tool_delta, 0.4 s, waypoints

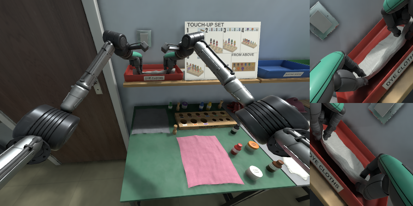R 67 204 572, -9 97 21, -40 -23 89, 0, tips 15 39 123, 16 54 124, 7 45 63, -10 42 57, -22 42 51. L -84 200 564, 7 97 22, -27 23 -93, 0, tips 16 -41 126, 18 -55 127, 6 -44 64, -10 -43 57, -22 -41 52. Base. Head 0 28. Camera 1298, 0 59 81, 100 0 0

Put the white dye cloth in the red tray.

R499503501500500500510t500491501i499510501m499499510r500499507l500498505 L499498501500500500500t499505498i498499498m500501510r500502505l500502506 B500500500
